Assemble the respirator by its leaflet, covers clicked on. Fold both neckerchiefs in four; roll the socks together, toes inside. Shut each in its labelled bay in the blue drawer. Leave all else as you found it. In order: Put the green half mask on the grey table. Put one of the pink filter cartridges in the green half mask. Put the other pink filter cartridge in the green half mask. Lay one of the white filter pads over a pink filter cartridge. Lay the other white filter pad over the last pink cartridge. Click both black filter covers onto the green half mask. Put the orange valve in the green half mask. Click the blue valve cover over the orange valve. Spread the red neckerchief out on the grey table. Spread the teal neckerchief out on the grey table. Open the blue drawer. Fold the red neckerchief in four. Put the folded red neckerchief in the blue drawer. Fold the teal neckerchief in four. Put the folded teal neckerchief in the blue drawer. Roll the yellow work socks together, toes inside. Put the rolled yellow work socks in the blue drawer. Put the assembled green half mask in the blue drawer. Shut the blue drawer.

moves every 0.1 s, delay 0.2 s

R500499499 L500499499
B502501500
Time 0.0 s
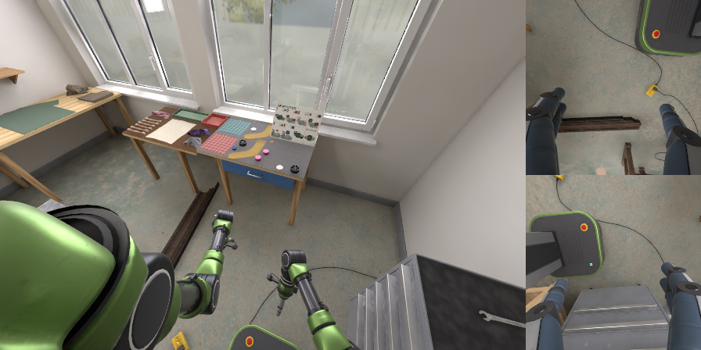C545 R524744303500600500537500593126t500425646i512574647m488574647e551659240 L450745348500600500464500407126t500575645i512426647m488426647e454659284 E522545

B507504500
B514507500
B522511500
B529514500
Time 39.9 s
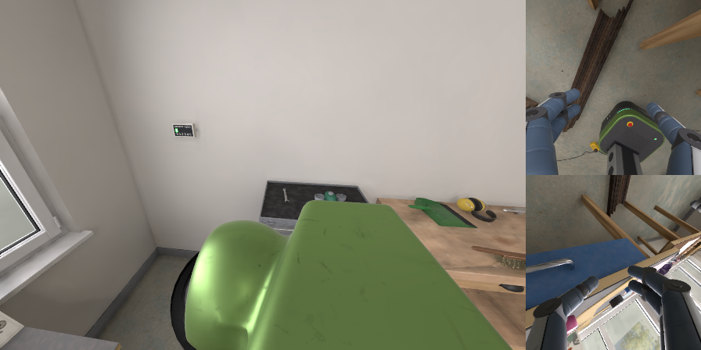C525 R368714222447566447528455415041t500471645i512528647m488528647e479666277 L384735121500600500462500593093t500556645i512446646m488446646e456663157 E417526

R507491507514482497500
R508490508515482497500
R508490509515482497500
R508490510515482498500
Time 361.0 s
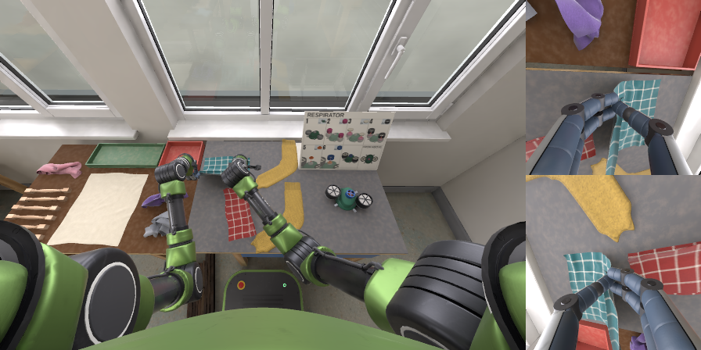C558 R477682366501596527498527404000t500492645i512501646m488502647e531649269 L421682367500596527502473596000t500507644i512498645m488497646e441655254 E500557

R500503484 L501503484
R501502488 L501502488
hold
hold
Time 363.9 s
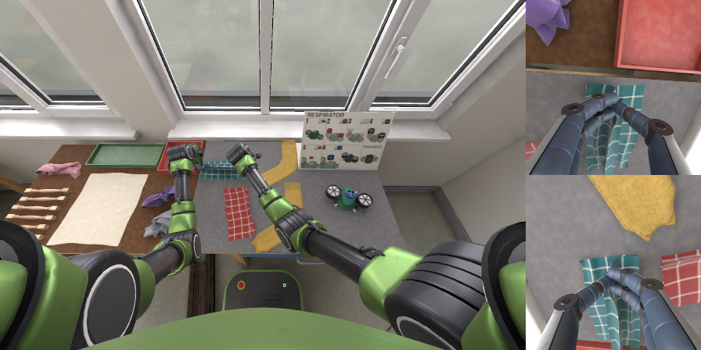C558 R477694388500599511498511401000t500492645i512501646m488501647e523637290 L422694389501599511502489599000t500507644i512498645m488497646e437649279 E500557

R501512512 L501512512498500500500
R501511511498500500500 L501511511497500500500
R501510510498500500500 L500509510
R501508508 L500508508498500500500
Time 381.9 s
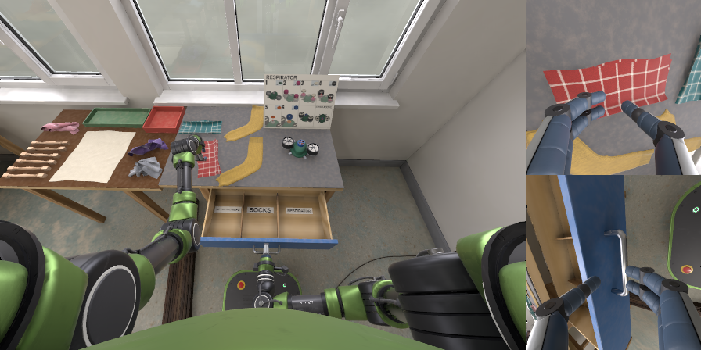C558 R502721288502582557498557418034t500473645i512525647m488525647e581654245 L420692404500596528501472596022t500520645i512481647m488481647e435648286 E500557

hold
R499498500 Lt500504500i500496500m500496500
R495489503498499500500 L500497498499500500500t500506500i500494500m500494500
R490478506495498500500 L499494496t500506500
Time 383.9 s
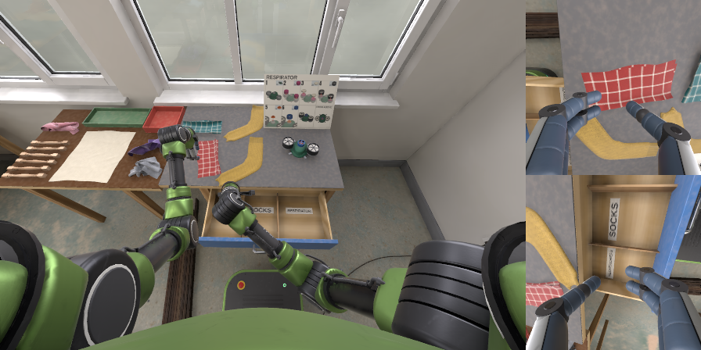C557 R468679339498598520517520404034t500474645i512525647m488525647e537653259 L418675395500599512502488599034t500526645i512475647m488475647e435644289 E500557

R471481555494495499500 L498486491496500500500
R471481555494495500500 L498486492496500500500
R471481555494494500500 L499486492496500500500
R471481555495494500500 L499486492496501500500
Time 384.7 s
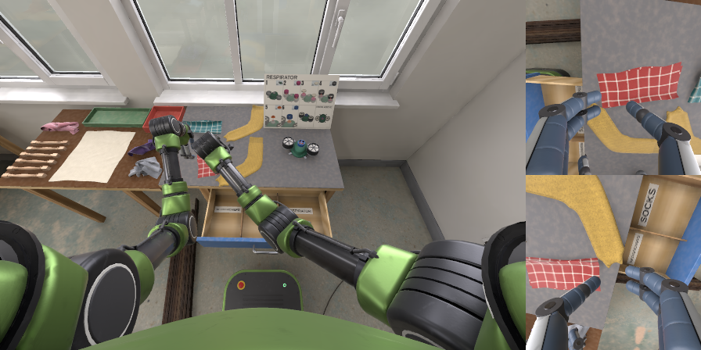C557 R447667376500600505530504405034t500474645i512525647m488525647e509628294 L416666389500600503503497600034t500526645i512475647m488475647e434643291 E500557

R481487535497497500500 L500490494
R486490526498497501500 L500492495498500500500
R492493514499498501500
L501497497
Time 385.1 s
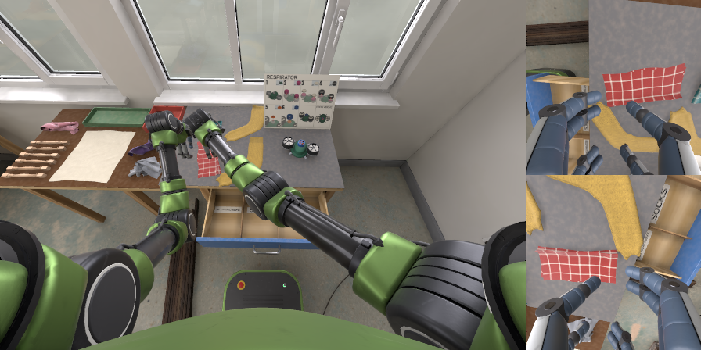C557 R439663390501600499534499406034t500474645i512525647m488525647e501606307 L416663387500600500503500600034t500526645i512475647m488475647e434642292 E500557

L501498498
R501499499
hold
hold
hold
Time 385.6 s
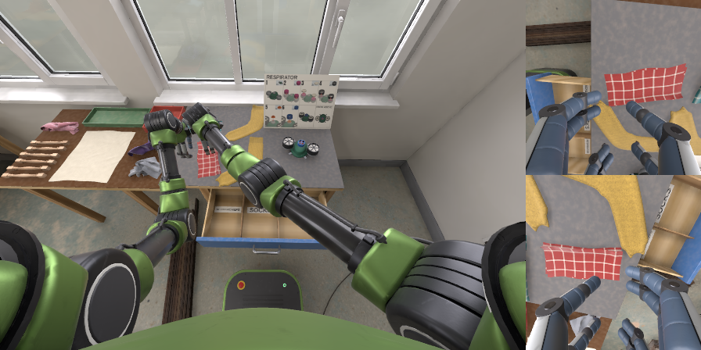C557 R438662392500600499535499406034t500474645i512525647m488525647e500602309 L416662387500600499503501600034t500526645i512475647m488475647e433642293 E500557

hold
hold
R503498497
hold
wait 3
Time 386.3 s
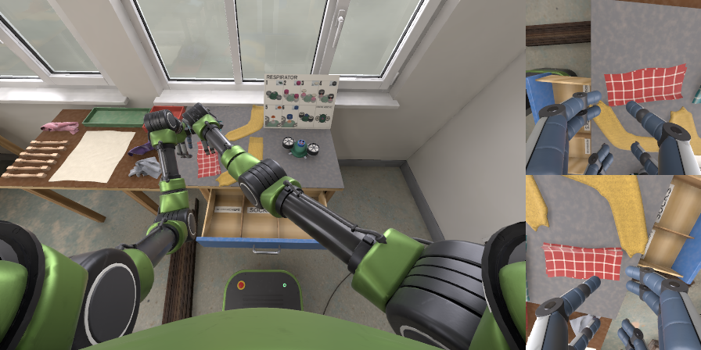C557 R438662392500600499535499406034t500474645i512525647m488525647e500603309 L416662387500600499503501600034t500526645i512475647m488475647e433642293 E500557

R501501498 L501501499
R501505498e499501502 L501505499e500505502
R501512498e499509502 L501513499e500513502
R502521499e499516502 L501521499e500520502
R502528499e499519502 L501528499e500524501
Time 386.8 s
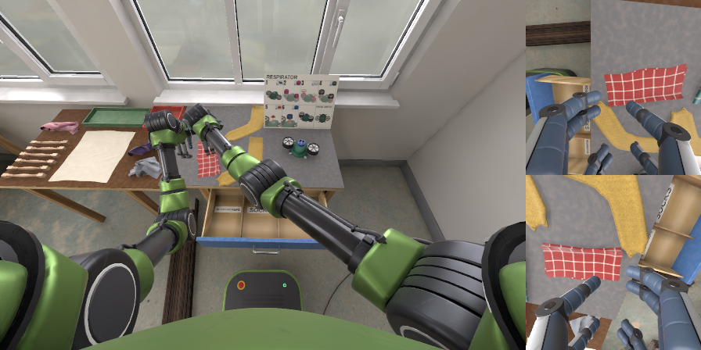C557 R438664391500600499535499406034t500474645i512525647m488525647e500604309 L416664387500600499503501600034t500526645i512475647m488475647e433643293 E500557

R502529499e499520502 L501529499e500525500
R501527498e499520502 L501527499e500525501
R501523498e499521502 L501523499e500524502
R501523498e499521502 L501523499e500524502
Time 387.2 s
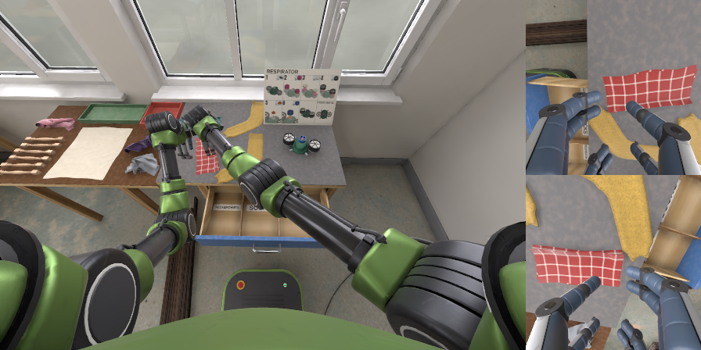C557 R440668393500600499535499406034t500474645i512525647m488525647e502606310 L417668388500600499503501600034t500526645i512475647m488475647e435646293 E500557

R502523498e499521502 L501523499e500524502
R502523499e499521502 L501523499e500524502
R502523499e499521502 L501524499e500524502
R502523499e499521502 L501523499e500524502
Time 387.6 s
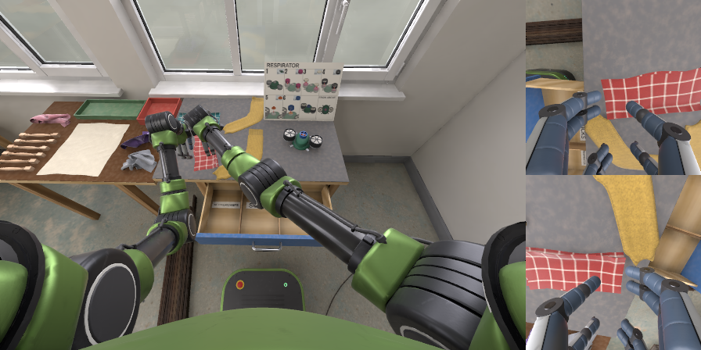C557 R440666394500600499534499406034t500474645i512525647m488525647e502604311 L418666389500600499503501600034t500526645i512475647m488475647e435644294 E500557

R501523498e499521502 L501523499e500524502
R501523498e499521502 L501523499e500524502
R501522498e499522501 L501522499e500524502
R502518498e499523501 L501518499e499523504
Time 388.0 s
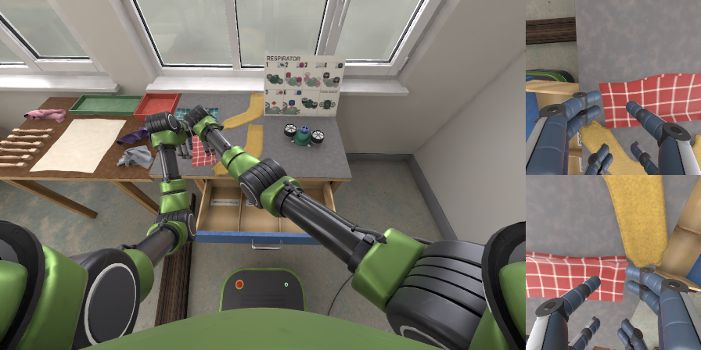C557 R439664391500600499534499406034t500474645i512525647m488525647e500602308 L416664386500600499504501600034t500526645i512475647m488475647e433642291 E500557

R502512498e500517501 L501512499e499517504
Re500509502 Le499509504
hold
hold
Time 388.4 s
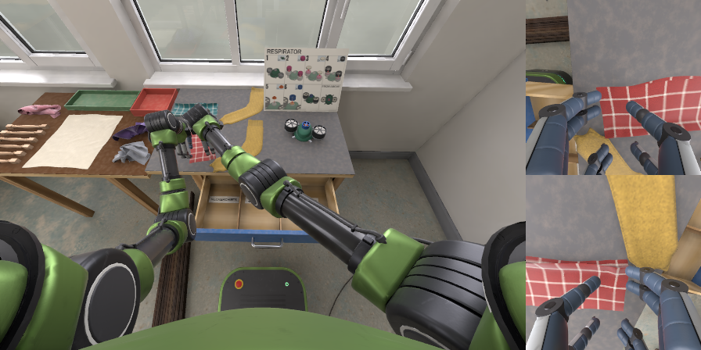C558 R439663390500600499534499406034t500474645i512525647m488525647e500604307 L417663386500600499504501600034t500526645i512475647m488475647e433643292 E500557

hold
R501506500 L502507500500499501500
R501514501500501500500 L502514501500498501500
R501520503 L503519501499497501500
R501520502 L503519502500497501500
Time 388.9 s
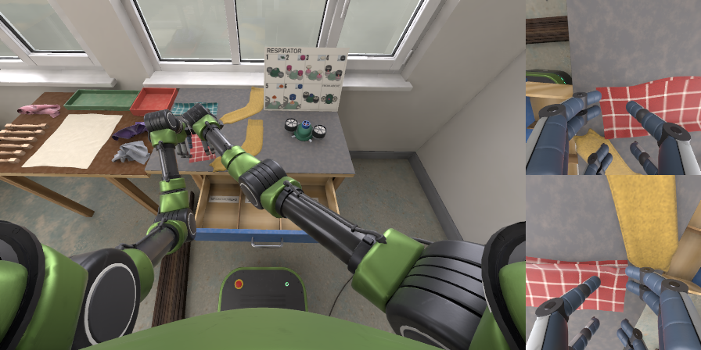C557 R436663390500600499534499406034t500474645i512525647m488525647e497602307 L414664385500600499503501600034t500526645i512475647m488475647e431642290 E500557

R501513501 L503514501
L502507500500499500500
hold
hold
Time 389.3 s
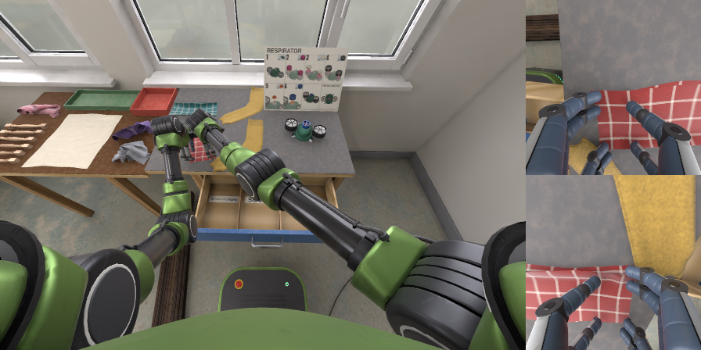C557 R436670391500600498533498406034t500474645i512525647m488525647e495593310 L415670386499600498500502600034t500526645i512475647m488475647e432643289 E500557

hold
R502499497
R502500497 L501501499
R503502496 L501503499
L501504499
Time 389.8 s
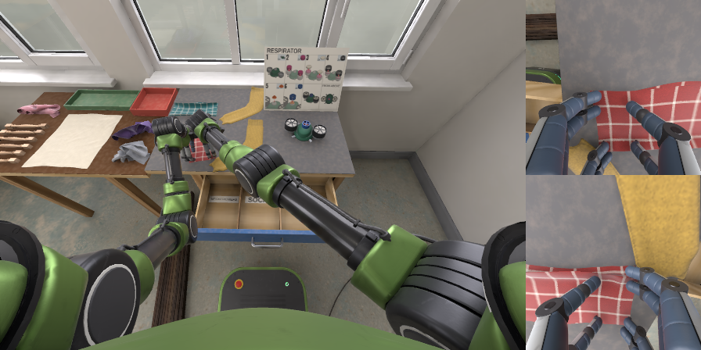C557 R436670391500600499533499406034t500474645i512525647m488525647e495593310 L415670386499600498500502600034t500526645i512475647m488475647e432643289 E500557

L501504499
R502499498
hold
hold
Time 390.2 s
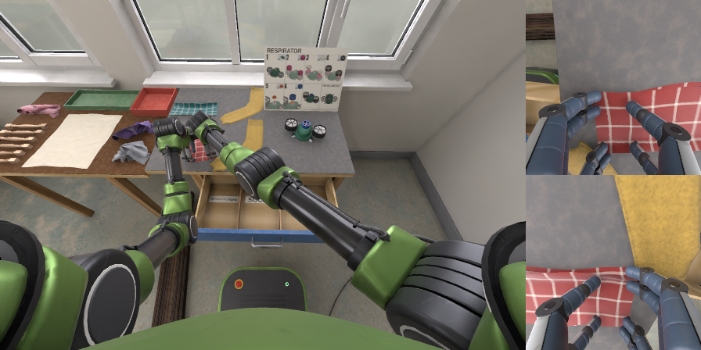C557 R436671391500600499533499406034t500474645i512525647m488525647e496594309 L415671386499600498500502600034t500526645i512475647m488475647e432643289 E500557

hold
hold
R502500498t500504500i500495500m500495500 L500502499t500495500i500506500m500505500
R502501497
R503502497t500504500i500495500m500495500 Lm500505500
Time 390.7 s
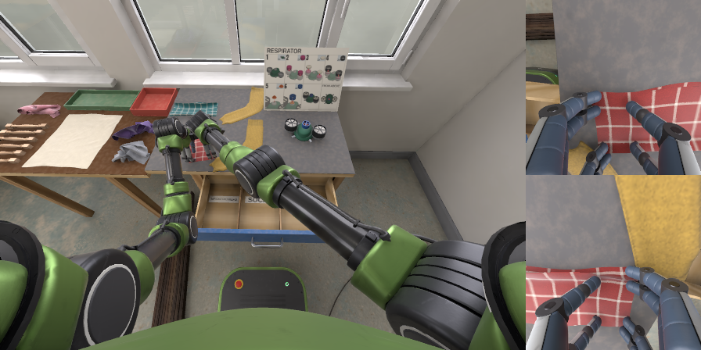C557 R436671391500600499533499406034t500474645i512525647m488525647e495593310 L415671386499600498500502600034t500526645i512475647m488475647e432643289 E500557

R503503497t500504500i500495500m500495500 L501503499t500496500i500506500m500505500
Rt500504500i500495500m500495500 Lt500496500i500506500m500505500
Rt500504500i500495500m500495500 Lt500496500i500506500m500505500
Rt500504500i500495500m500495500 L500504499t500496500i500506499m500504500
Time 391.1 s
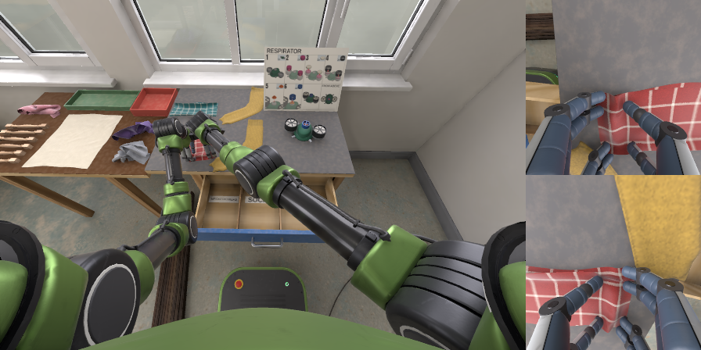C557 R438671392500600499534499406024t500478645i512519647m488519647e499594312 L417671387499600499499501600022t500521645i512482647m488481646e435643290 E500557

Rt500504500i500495500m500495500 Lt500496501i500506500m500504501
Rt500504500i500495500m500495500 L500504498t500496500i500505500m500504500
Rt500504500i500495500m500495500 Lt500496500i500505500m500504500
Rt500504500i500495500m500495500 Lt500495500i500505500m500505500
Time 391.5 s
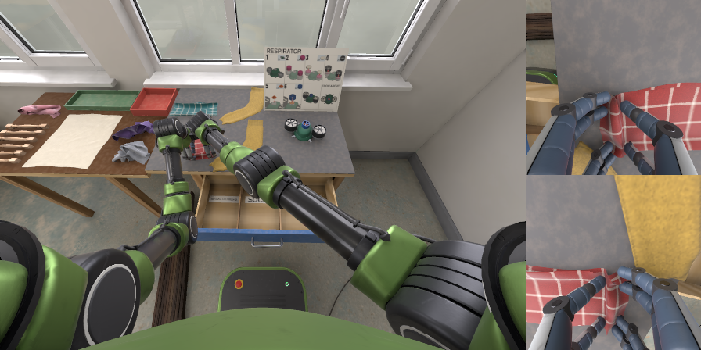C557 R438671392500600499534499406014t500482645i512513647m488513646e498594312 L417671388499600499499501600012t500517645i512489647m488486646e435643291 E500557

Rt500504500i500495500m500495500 L500503498i500505500
Rt500502500i500494500m500495500 Lt500501500i500505500m500504500
Rt500499500i500494500m500494500 Li500506500m500505500
Ri500493499m500494499 Li500506500m500505500
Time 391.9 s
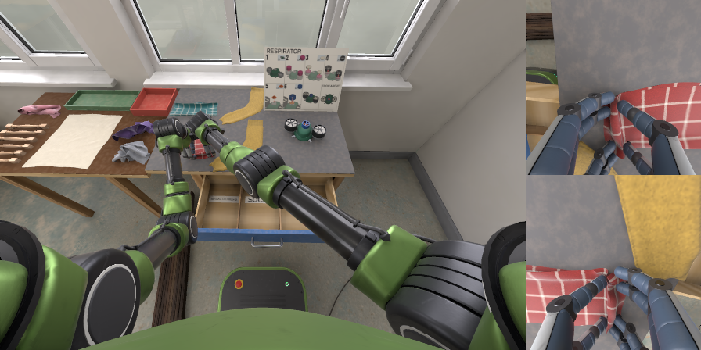C557 R438671392500600499534499406008t500484646i512509647m488510647e498594312 L417671388499600499499501600005t500513646i512494647m488490647e435643291 E500557

Ri500494500m500494500 Lm500505500
Ri500495500m500494500 Lm500505500
Rt500504499i500497499m500497499 Lt500499500m500506500
Rt500513495i500492495m500491495 Lt500496499i500504498m500503499
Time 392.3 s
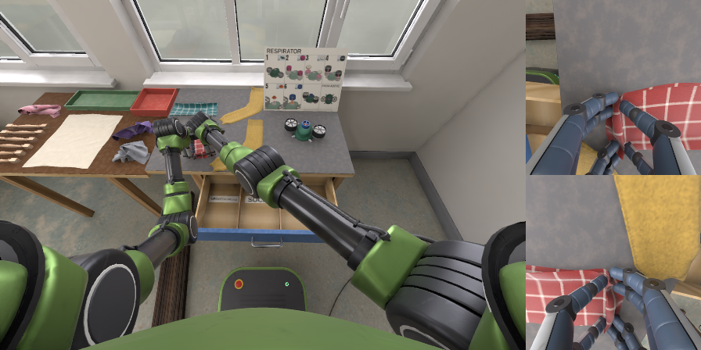C557 R438671392500600499534499406003t500483646i512503647m488504647e498593312 L417671387499600498499502600004t500517646i512498647m488493647e435643291 E500557

Rt500521491i500486492m500486492 Lt500487495i500510495m500509496
Rt500521490i500485492m500485492 Lt500480490i500515491m500514492
Ri500486492 Lt500479489i500515491m500516491
R503502497 Lt500481491i500514492m500514493
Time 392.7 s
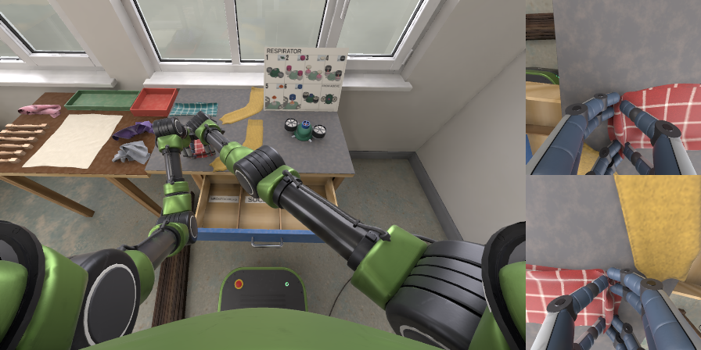C557 R438671392500600499534499406000t500487644i512500646m488502646e498594312 L417671388500600498499502600000t500514645i512502646m488496646e435643291 E500557

hold
hold
R503502498
L501503498
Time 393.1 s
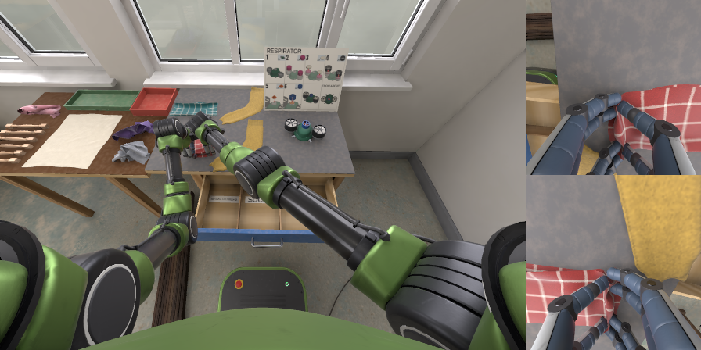C557 R438671392500600499534499406000t500487644i512500645m488501645e499594311 L417671387499600499499501600000t500513644i512502645m488498645e435643290 E500557

hold
hold
L500503499
hold
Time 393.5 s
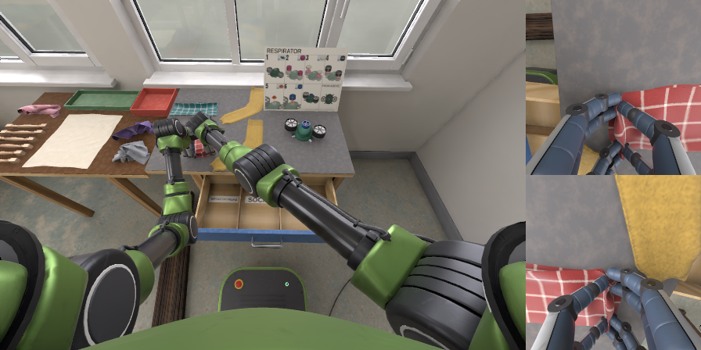C557 R438671392500600499534499406000t500487644i512500645m488501645e498592312 L417671387499600499499501600000t500513644i512502645m488498645e435643290 E500557

hold
Re498490503
R503500498 L500500499
R503495497e499486502 L500496499e500494500
R503489498e500486500 L501490499e500487500
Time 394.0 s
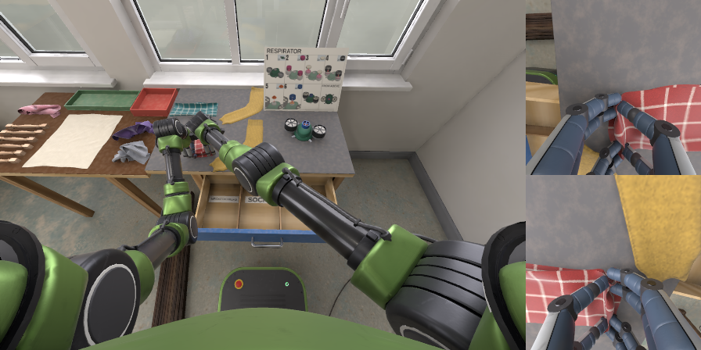C557 R438671392500600499534499406000t500487644i512500645m488501645e498590313 L417671387499600499499501600000t500513644i512502645m488498645e435643291 E500557

R503481497e500481500 L501482498e500480500
R503474497e500476500 L501474498e500475500
R503468497e500471501 L501468498t500483492e500472502
R503464497e499464502 L500465499e499470503
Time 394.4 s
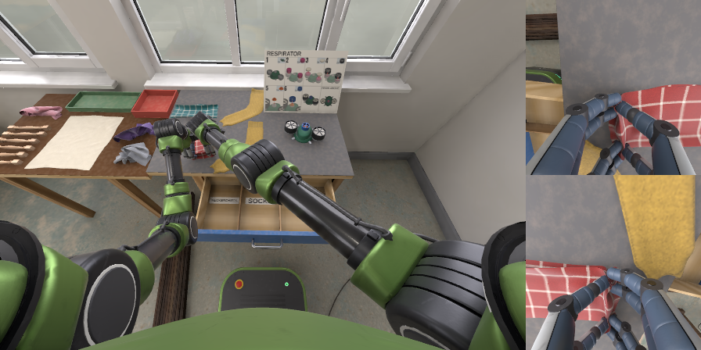C557 R437666393500600498534498406000t500488644i512500645m488501645e495583313 L415666388499600498500502600000t500512643i512502645m488499645e433637291 E500557

R503465497e499465502 L500466499e499470503
R503466497e499466501 L500467500e499470503
R504470496e500472500 L501470499e500471502
R504468497501500500500e500471500 L501469499e500471502
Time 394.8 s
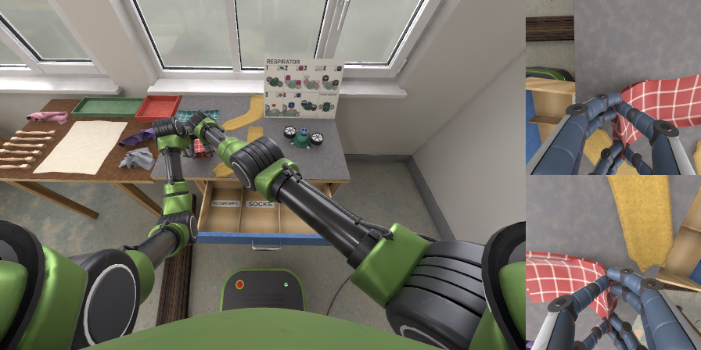C558 R440669393501600498534498406000t500488644i512500645m488501645e499586314 L419670388499600498499502600000t500512643i512502645m488499645e437642292 E500557

R504469497e500472500 L501470499e500471501
R503469497e500472500 L501470499e500471502
R503470496e501473500 L500470499e500471502
R503469496e501474500 L500470499e500471501
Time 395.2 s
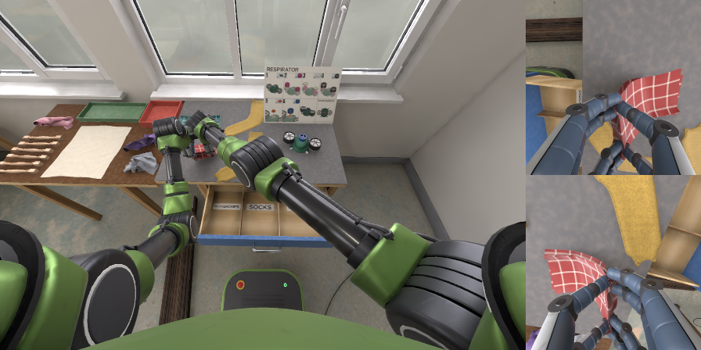C557 R439667393501600498534498406000t500488644i512500645m488501645e497584313 L418667388499600498499502600000t500511643i512502645m488499645e435640291 E500557

R503469497e501474500 L500470499e500471501
R503468497e501472501 L501469499e500471502
R504469497e501473500 L501470499e500471502
R504469496e501472500 L501470499e500471502
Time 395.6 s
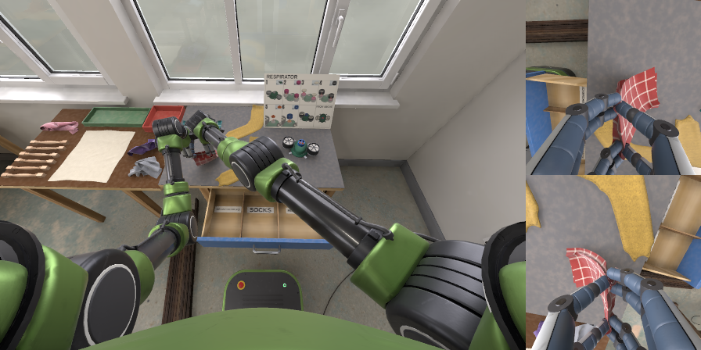C557 R438668393501600498534498406000t500488644i512500645m488501645e497585313 L417668388499600498499502600000t500511643i512502645m488499645e435640291 E500557

R503469496e501473500 L501470499e500471502
R503470496e501474500 L501471499e500471501
R503469496e501472500 L501470499e500471502
R504469496e501472500 L501470499e500471502
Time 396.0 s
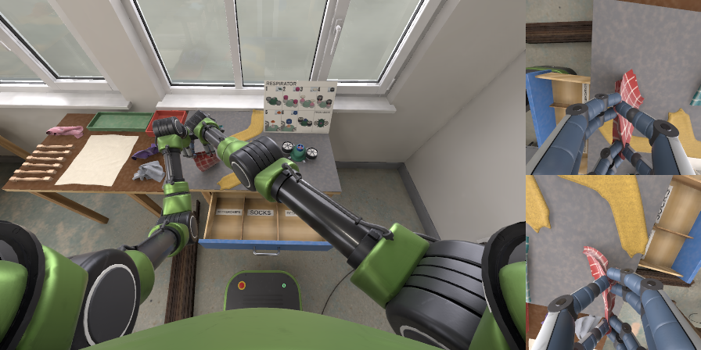C557 R445670392501600498533498406000t500488644i512500645m488501645e503587312 L424671387499600498500502600000t500511643i512502645m488499645e441643290 E500557

R504470497e501473500 L501470499e500471501
R503473497e502478499 L501473499e500471501
R503478496e502483498 L501478499e500474500
R503483496e502488499 L501485498e500481500
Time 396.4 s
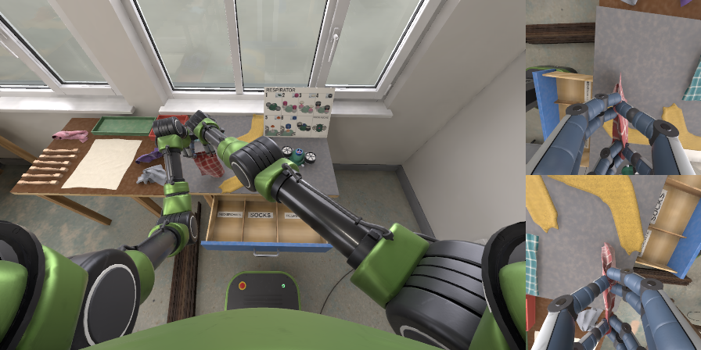C557 R438668392501600499534498406000t500488644i512500645m488501645e497585312 L417668387499600498499502600000t500511643i512502645m488499645e435640290 E500557

R503489497 L501491498
hold
L500497499
hold
